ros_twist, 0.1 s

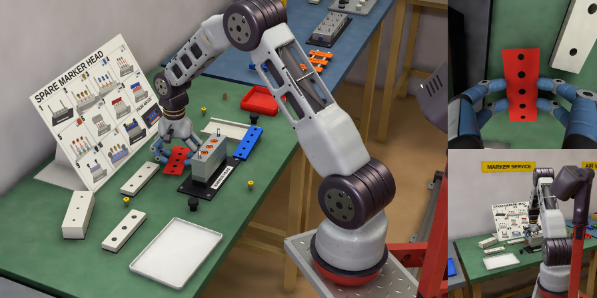R 509 -541 7, -1 0 -100, 83 -56 -1, 44, tips 18 -31 133, 18 29 133, -18 29 133, -18 -30 133. Base. Camera 1003 909 1078, -33 -76 -56, -91 41 0

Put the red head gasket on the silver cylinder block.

twist: {linear: {x: -0.004, y: 0.003, z: 0.214}, angular: {x: 0.00, y: 0.00, z: 0.00}}
gripper: {position: 0.029}
thumb: {thumb_x: 0.000, thumb_y: 0.000, thumb_z: 0.000}
index: {index_x: 0.000, index_y: 0.000, index_z: 0.000}
middle: {middle_x: 0.000, middle_y: 0.000, middle_z: 0.000}
ring: {ring_x: 0.000, ring_y: 0.000, ring_z: -0.010}
cmd_vel: {linear: {x: 0.000, y: 0.000}, angular: {z: 0.00}}
